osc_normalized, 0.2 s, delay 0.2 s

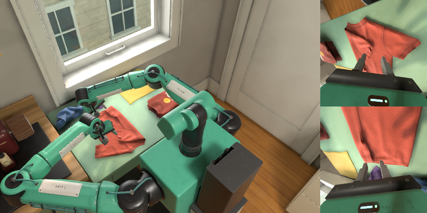R 688 36 836, 15 -42 -89, 4 91 -42, 37. L 500 97 843, 6 -42 -91, 36 86 -37, 46. Base. Camera -249 412 1912, 51 -44 -74, -65 -76 1

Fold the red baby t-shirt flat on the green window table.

[0.014, 0.086, 0.001, 0.135, 0.033, 0.004, 0.41, -0.004, 0.121, -0.003, 0.134, -0.036, -0.047, 0.36, 0.000, 0.000, 0.000]
